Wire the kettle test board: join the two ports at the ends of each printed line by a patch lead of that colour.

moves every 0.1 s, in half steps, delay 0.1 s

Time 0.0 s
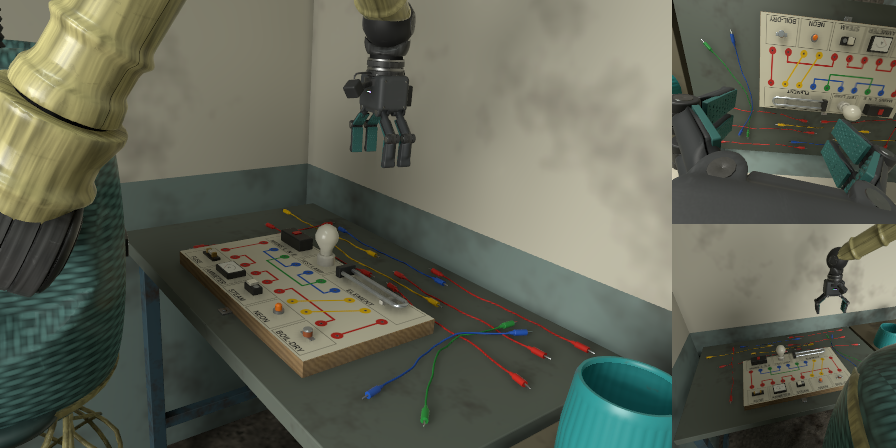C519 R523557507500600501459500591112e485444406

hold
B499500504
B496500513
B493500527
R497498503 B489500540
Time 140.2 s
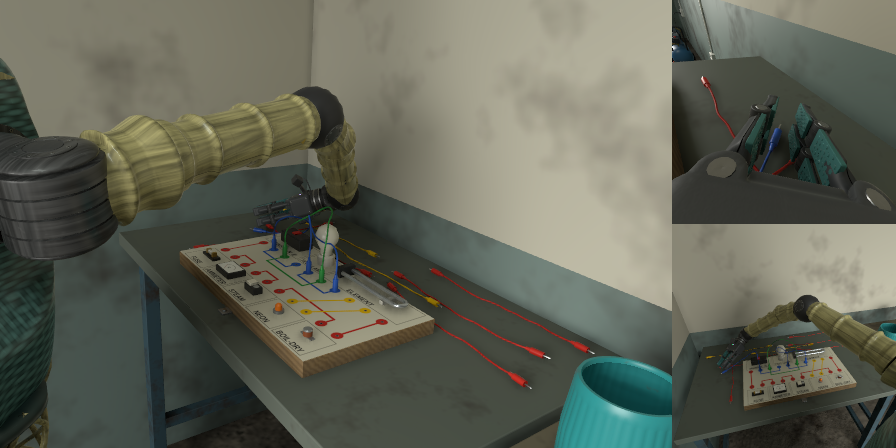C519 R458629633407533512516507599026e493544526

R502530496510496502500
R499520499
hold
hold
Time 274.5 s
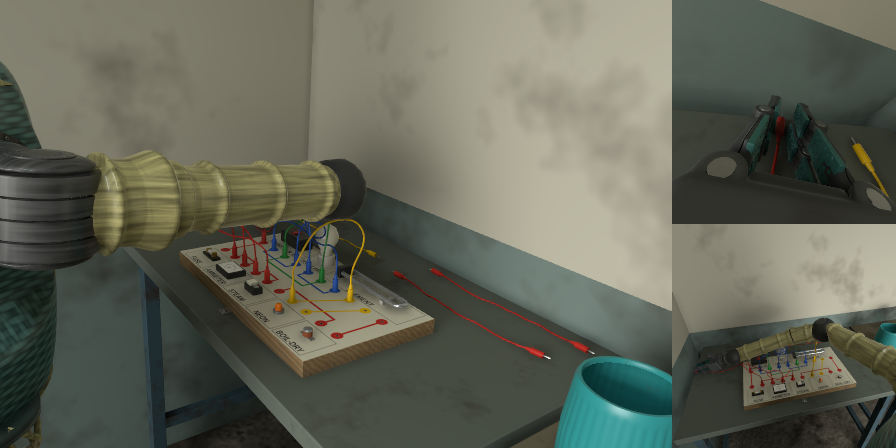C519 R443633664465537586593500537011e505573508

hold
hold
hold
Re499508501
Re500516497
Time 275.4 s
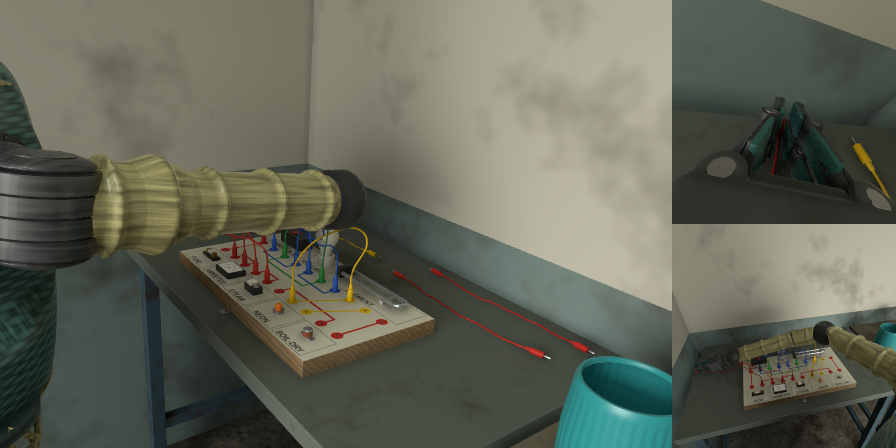C519 R442633664465537586593500537010e505577507

Re499534493
R497494500e502526490
R499472499497498500500e506492497
R496446490495496497500
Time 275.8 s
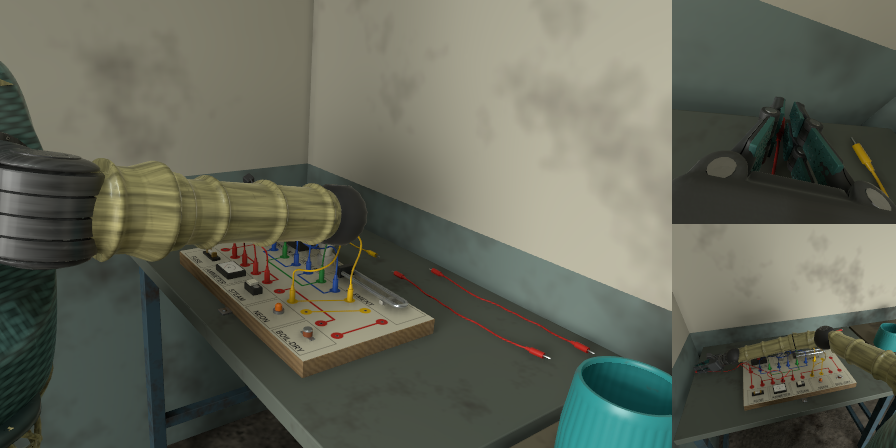C519 R442632664465537586593500538010e505584505

R492430473486492494500e523416498
R487422455478488490500e527398492
R486418437471482486500e529394487
R482414423464476481500
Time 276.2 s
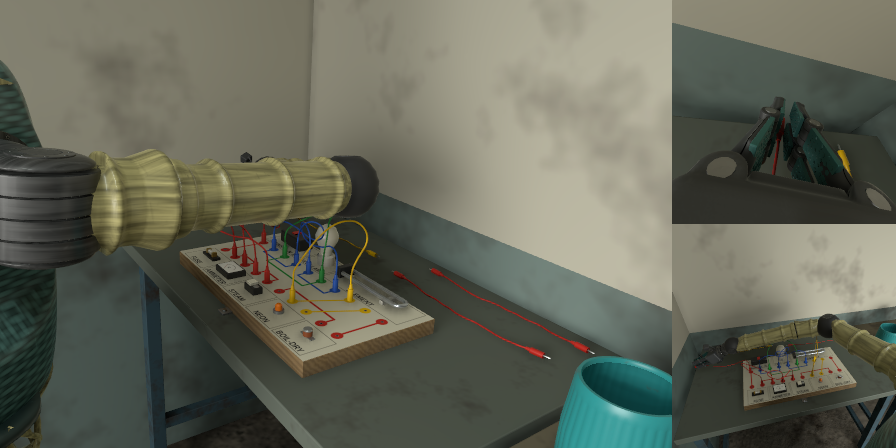C519 R441618657462549579590499543010e510570504

R479412417462472478500
R479410417460472477500
R478414415463474474500
R479416414463474471500
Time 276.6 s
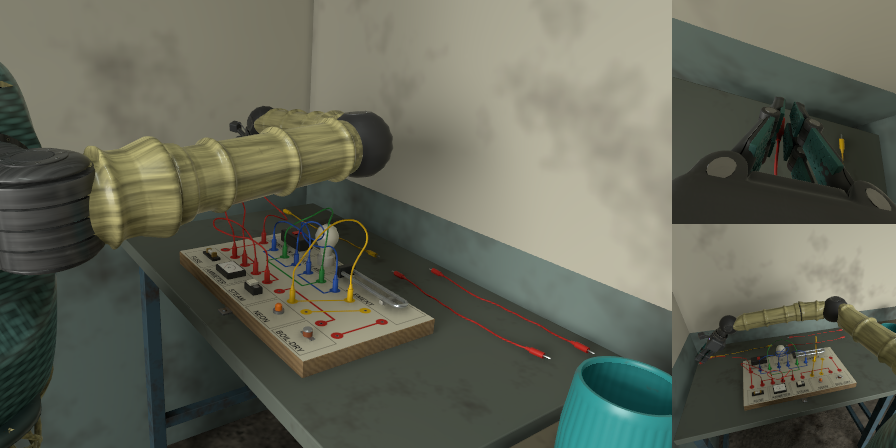C519 R437599639460573555580499559010e514550500

R475426407462472467500
R472440399462470464500
R465460392461468460500
R462476389463466455500
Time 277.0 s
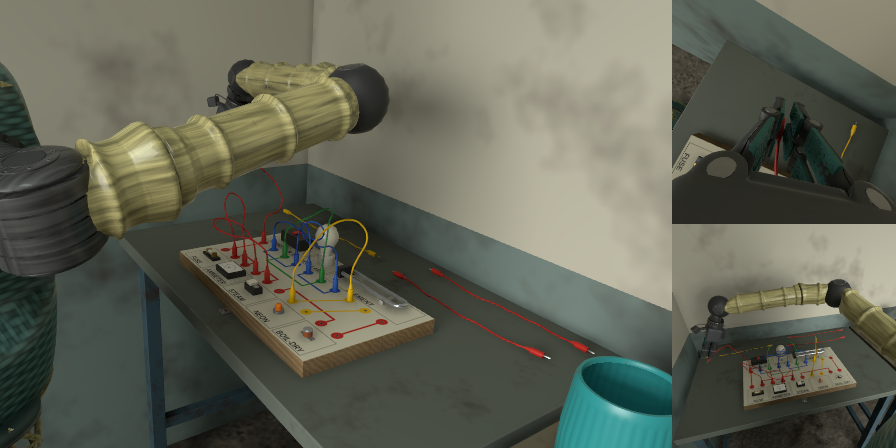C519 R431585619471592527566499575010e511531500

R462496386464466451500
R468514386466468450500
R489544397472470450500
R510570413477472453500
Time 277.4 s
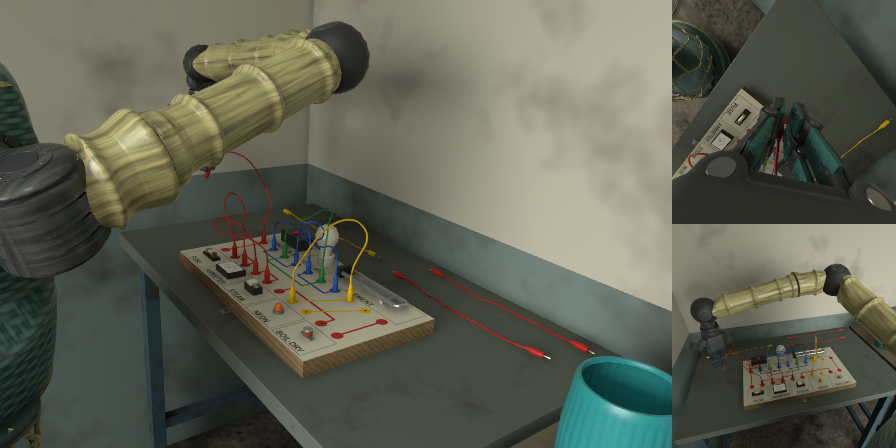C519 R424586595502600500546499589010e501515503

R530592435482476462500
R539600454487482471500e492522518
R540598467491488478500e501532516
R535588476494492484500
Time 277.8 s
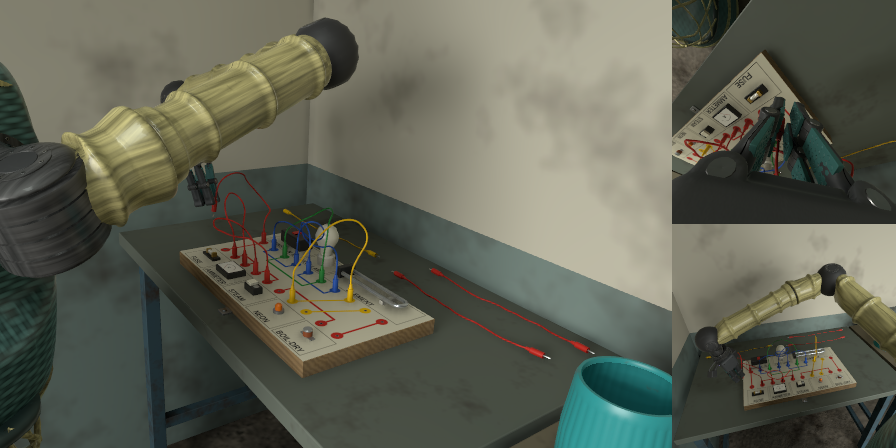C519 R430605582528596491531500595010e497514507

R526570484498494491500
R517552492
R510528496
hold
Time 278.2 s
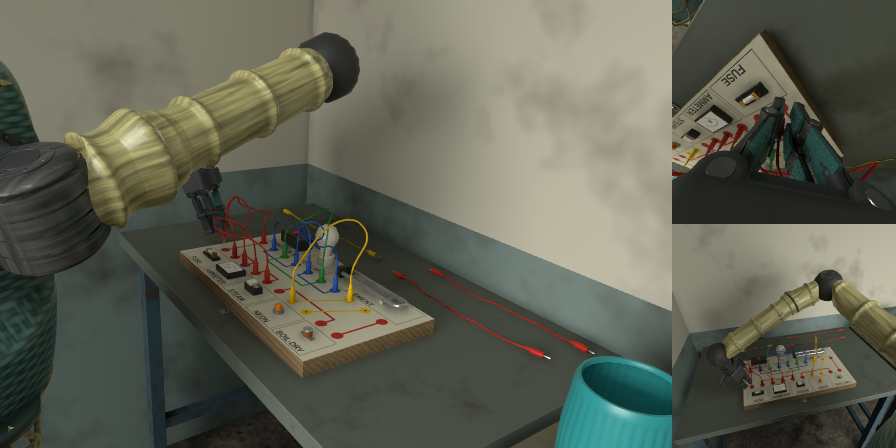C519 R436619579533594490528500596010e498519509

hold
hold
hold
hold
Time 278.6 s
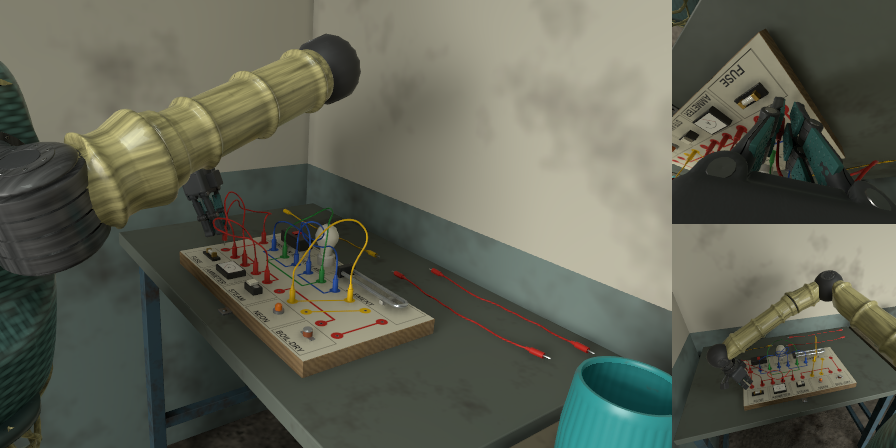C519 R436619579533594491528500596010e498520508

hold
hold
hold
R501506499
R502512496
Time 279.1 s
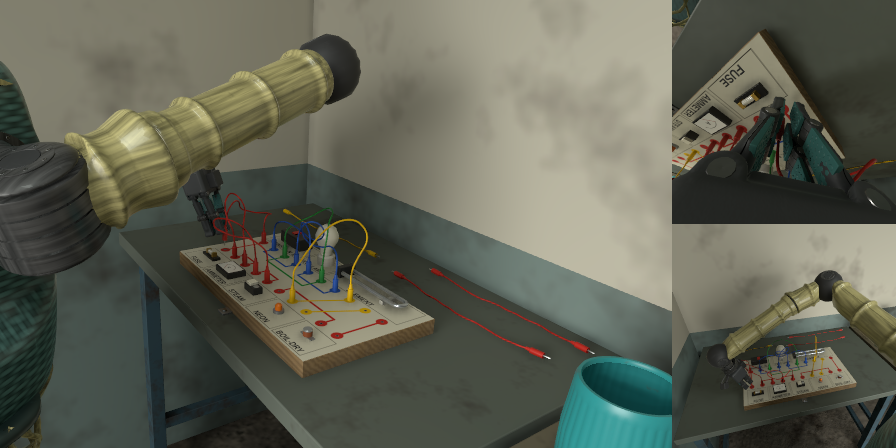C519 R436619579533594491528500596010e498520508

R500516497
R500514500
R500512500
R500510500
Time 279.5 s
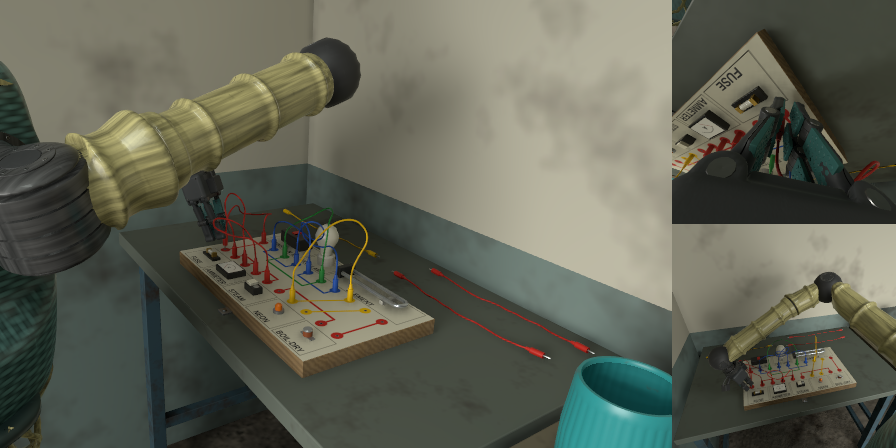C519 R436622579533594491528500596010e498522509

R499508499
hold
hold
hold
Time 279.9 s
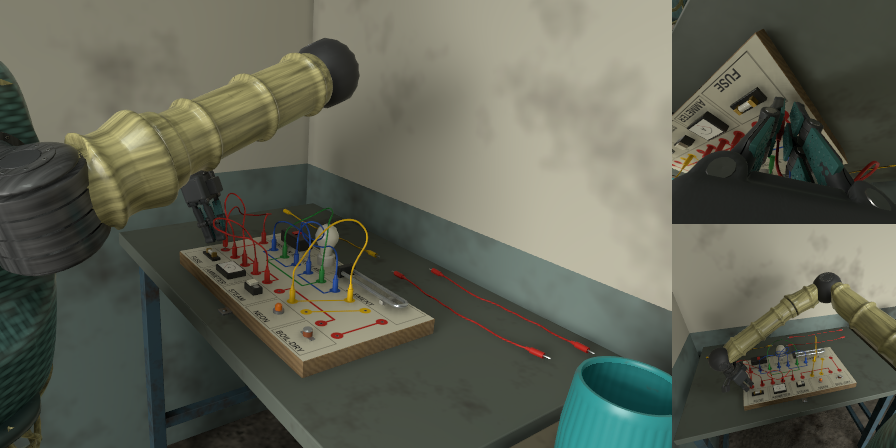C519 R436623579534594491528500596010e498522509

R501510499
R501516499
R501518499500500503500
R501520499
R501524499501500504500
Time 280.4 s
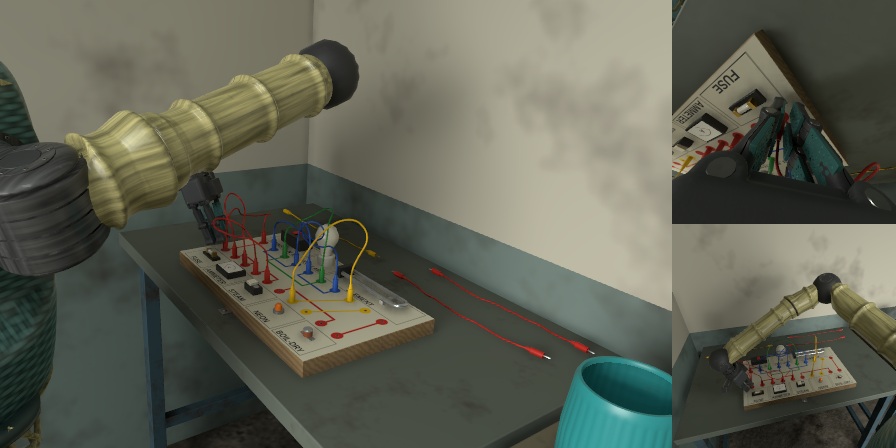C519 R436624579534594491528500596010e498522510

R503526497501500507500
R503526497
R501520499
R501514499499500501500
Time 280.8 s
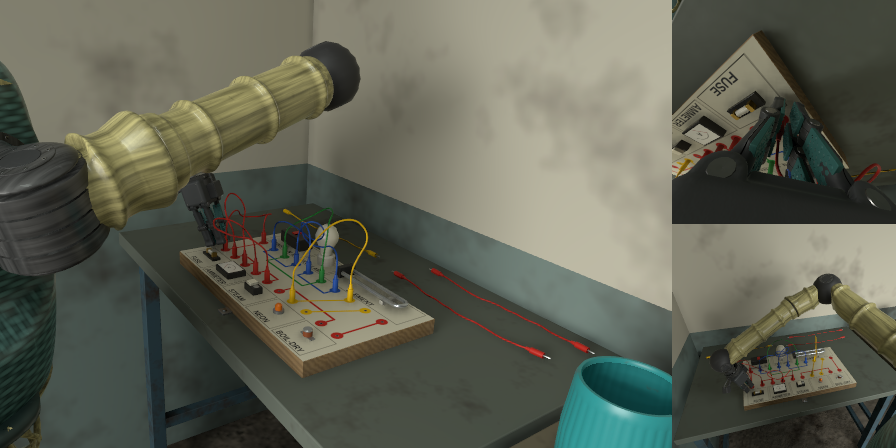C519 R436625579533594491527499596010e498523509

R501510499
R501506499499500501500
R501504499500500500514
R501502499
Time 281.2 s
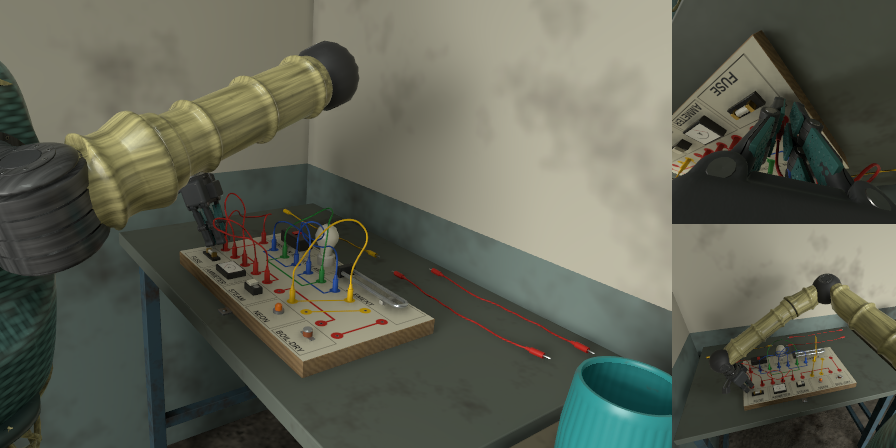C519 R436625579534594491527500596010e498523510

hold
hold
hold
hold
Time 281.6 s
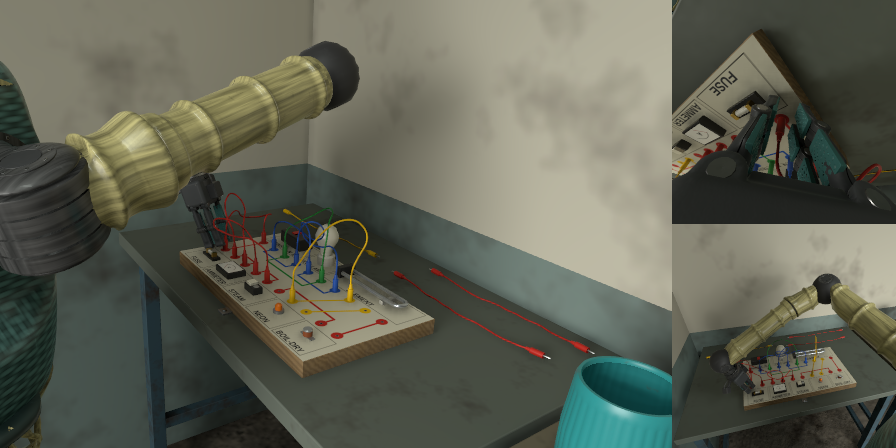C519 R436625579534594491528500596024e498523510

R489482502501500507500
R480462505503500516500
R471442507506500522500
R465432509507500526500e528492472
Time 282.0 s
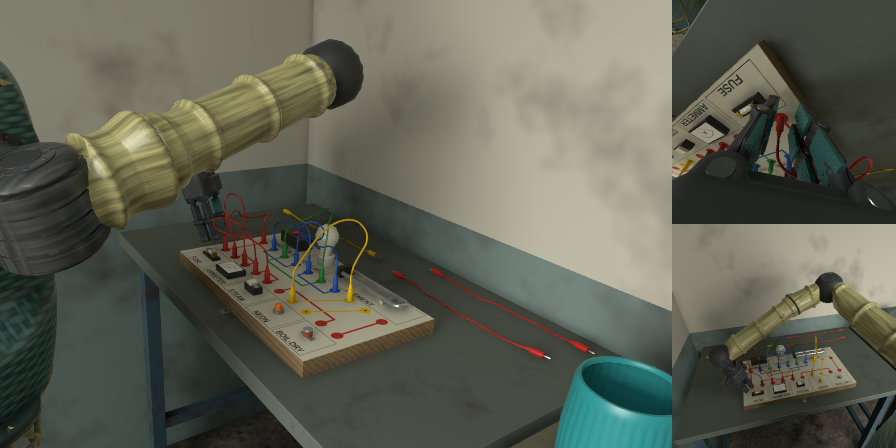C519 R433620579527596492527500596024e500522508

R463426512510502529500e534500469
R463426512511502530500e534496466
R470432511511502528500e530496470
R475446509512500522500
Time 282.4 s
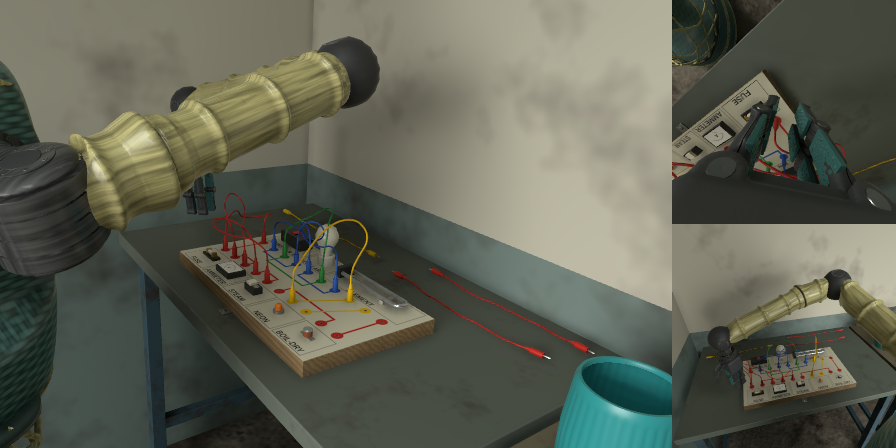C519 R426605582506600500528498596024e506520502

R486470505506500513500
hold
hold
hold
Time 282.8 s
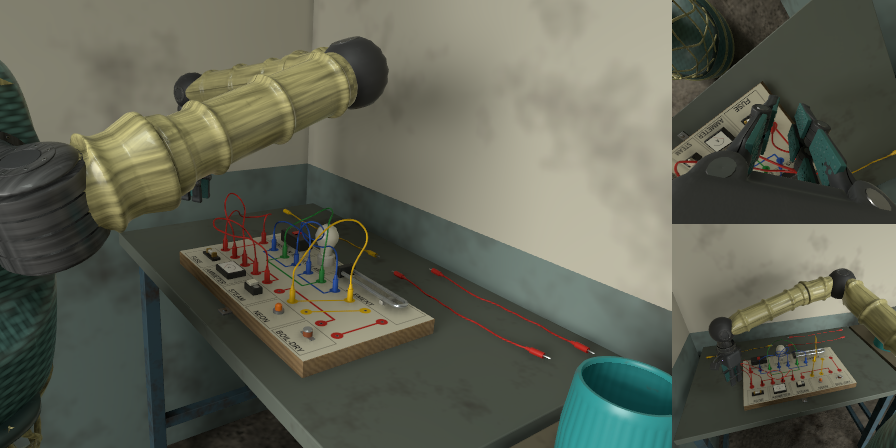C519 R423599583498600504529497596024e509520498

hold
hold
hold
R500502500
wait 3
R497482503514504509500
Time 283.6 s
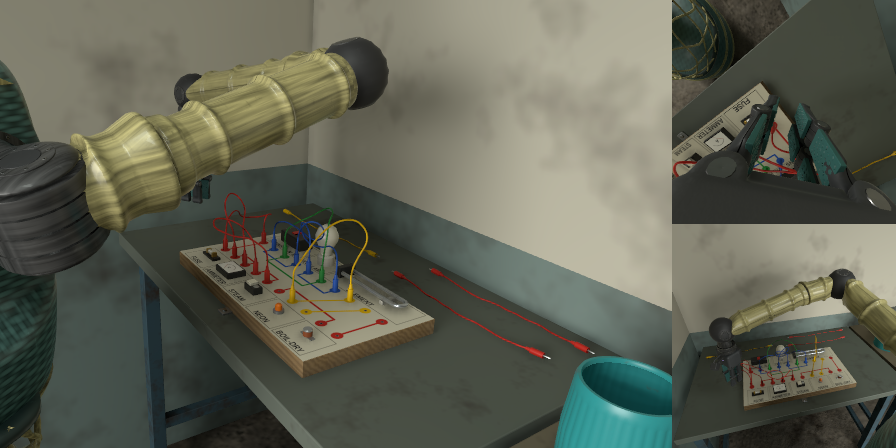C519 R423599583498600504529497596024e509520498

R497462508529510520500
R507452510545514527500
R512450513556518530500
R516450515560520534500e578532404
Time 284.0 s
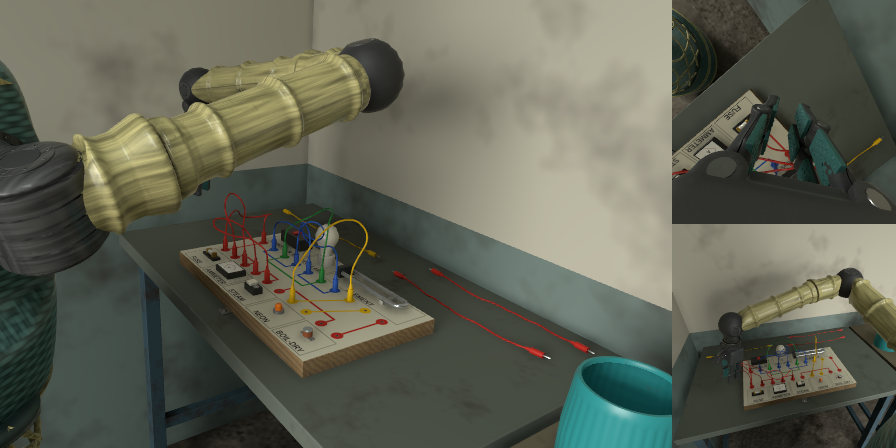C519 R424593584488597523536482592024e517521489

R522448513562518536500e575550404
R529448512562514539500e576572399
R535444509561508542500e572594398
R546446507561500542500
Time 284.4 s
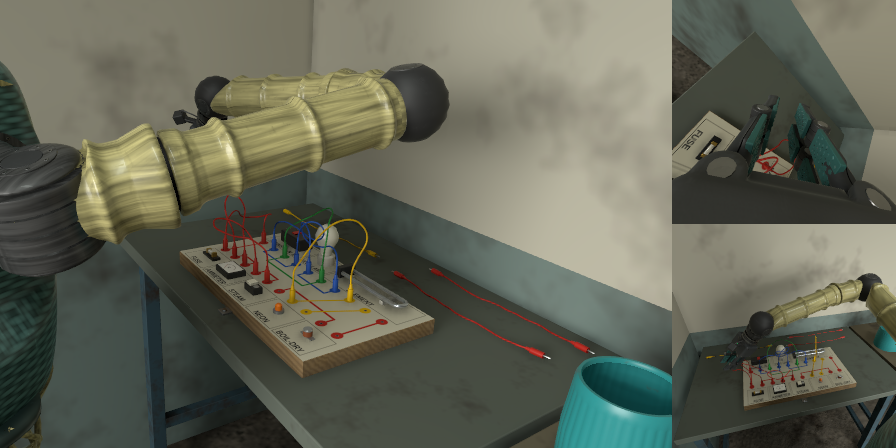C519 R428582588472572564554457572024e532530470

R558448502562494539500e556606391
R575456497561482532500e546596389
R587466489557472522500
R580482485543472509500
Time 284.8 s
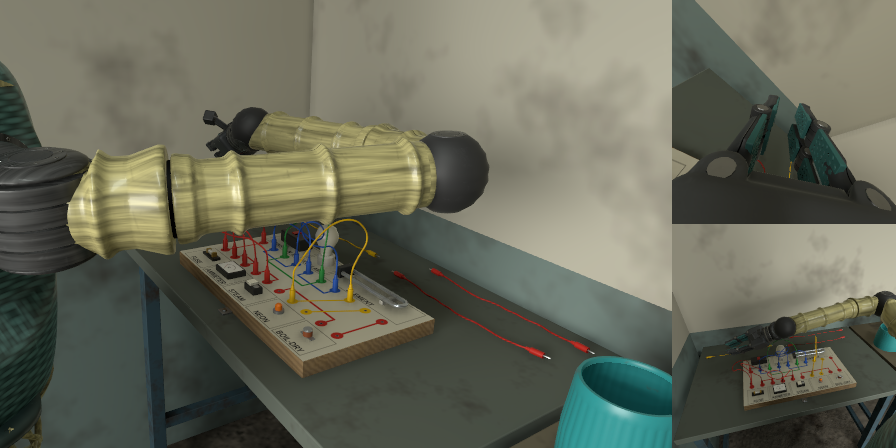C519 R440571588455529585565445553024e544550448

R565500485528476499500
R552498489519478491500e502438472
R547500490515478489500e500444479
R555504486514476485500e497446484
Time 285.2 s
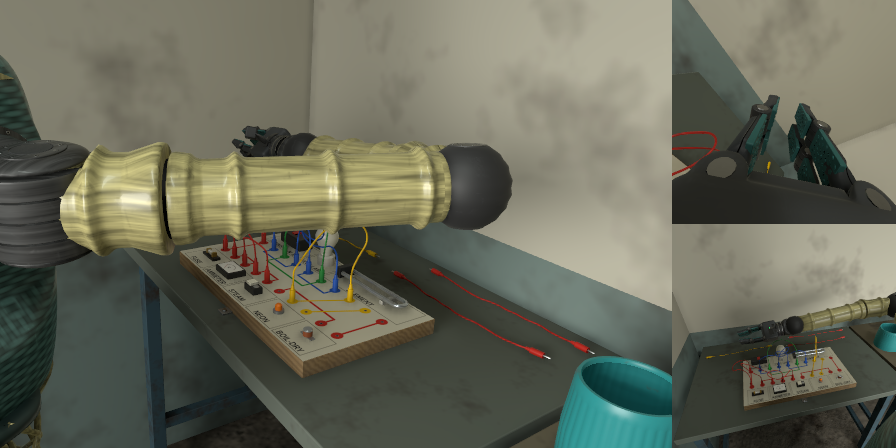C519 R455569585439508579556434550024e546547435

R565508482510470475500e495440488
R569514481506468468500e493442493
R576518480504464459504e490440501
R589520477498460450500e484428512
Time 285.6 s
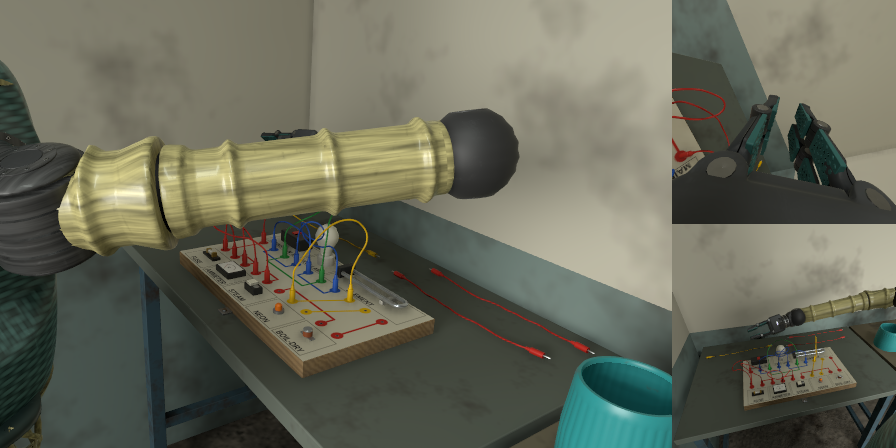C519 R468571581426514566533422553024e546536431

R595522474492458443508
R595522474486458440500
R589520477483458440503
R586520479481458439500
